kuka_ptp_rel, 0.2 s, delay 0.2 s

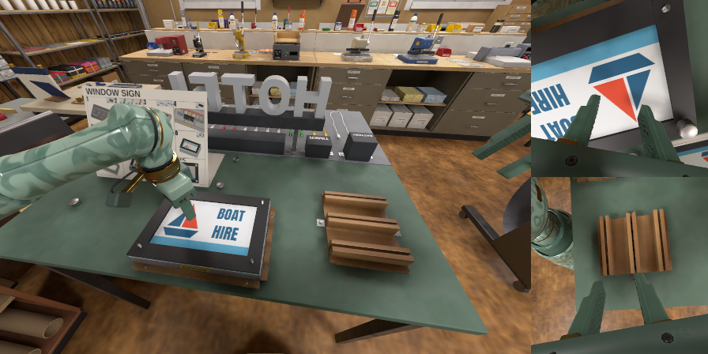R joints 124 81 -83 104 -102 130 -102, 399 -365 275, 1 44 -90, 100 0 1, 35. L joints 86 48 -69 121 133 -130 -100, 434 199 98, 1 0 -100, 61 79 1, 46. Torso joints 262. Base. Head 0 44. Camera 180 0 450, 72 0 -69, 0 -100 0

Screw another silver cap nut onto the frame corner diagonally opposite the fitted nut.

L: PTP_REL {A1 3.24, A2 -2.36, A3 -3.84, A4 -4.52, A5 -1.55, A6 3.49, A7 15.74}
